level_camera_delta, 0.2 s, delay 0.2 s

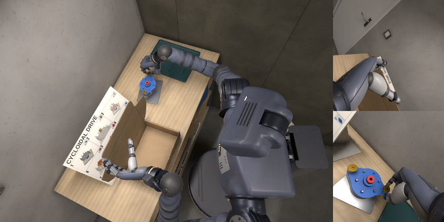R -221 1083 714, -5 100 3, -98 -5 19, 9, tips 15 30 124, 15 64 125, 7 45 63, -10 43 56, -22 42 51. L -254 749 180, -51 5 86, 82 -27 51, 96, tips 15 12 123, 21 -106 124, 4 -106 125, -13 -107 122, -28 -104 102. Base. Camera 1198, -10 91 40, 99 11 0

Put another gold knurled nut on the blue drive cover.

R500509500500500500491t501514496i502486496m500500501r500499500l501500500 L500500500 B500500500
